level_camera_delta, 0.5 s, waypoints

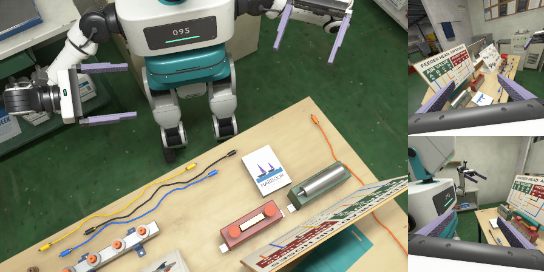R -253 770 494, 93 28 25, 21 18 -96, 128. L 203 732 565, -36 35 -86, -91 4 40, 128. Base. Camera 1136, -6 91 42, 100 7 0

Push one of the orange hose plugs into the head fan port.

R500500500500500500500 L513560481511529495450
